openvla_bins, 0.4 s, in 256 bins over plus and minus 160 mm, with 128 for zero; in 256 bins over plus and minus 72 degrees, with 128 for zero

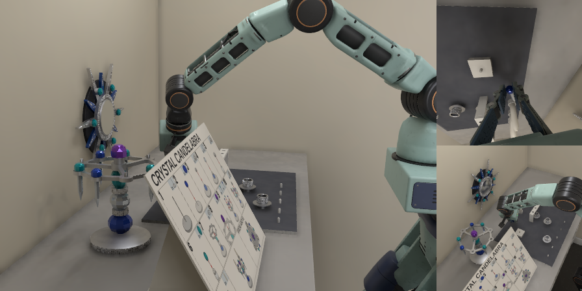R -110 94 1328, -6 78 62, -99 0 -10, 18. Base. Camera 1268, 2 -97 -23

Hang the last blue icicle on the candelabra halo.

128 120 126 128 128 128 23 128 128 128
